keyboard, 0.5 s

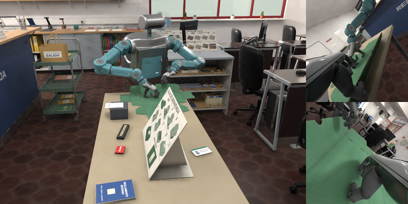R -14 716 1767, 1 100 -1, 99 -1 -12, 28, tips 16 17 107, 16 76 107, 6 44 74. L 89 668 1915, -21 93 -31, 52 37 77, 29, tips 16 -16 108, 16 -76 107, 6 -44 74. Base. Camera 715, 0 39 92, 100 0 0

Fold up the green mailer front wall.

R> z2 L> d7 f2 s58 i6 e6 l4 x3 thumb 0 0 -1
